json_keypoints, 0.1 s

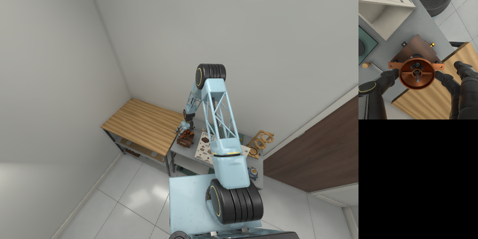R 690 71 179, 0 4 -100, -27 96 4, 84, tips 0 -57 176, 30 95 176, 0 50 178, -30 100 175. Base. Camera 17 197 1187, 64 -5 -77, -8 -100 0
{"arm": {"points": [689.5, 66.1, 298.8, 703.8, 21.2, 176.9, 675.7, 120.8, 180.9], "thumb": [0.0, -57.3, 176.2], "index": [30.3, 95.2, 175.7], "middle": [0.0, 49.7, 178.1], "ring": [-30.3, 99.8, 174.7]}, "base": [0.0, 0.0, 0.000]}

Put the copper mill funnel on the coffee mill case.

{"arm": {"points": [688.6, 65.4, 295.6, 702.1, 28.4, 173.8, 677.9, 114.0, 177.7], "thumb": [0.0, -37.3, 174.1], "index": [30.3, 95.1, 175.6], "middle": [0.0, 20.8, 173.1], "ring": [-30.3, 100.3, 174.3]}, "base": [-0.1, 0.0, 0.000]}
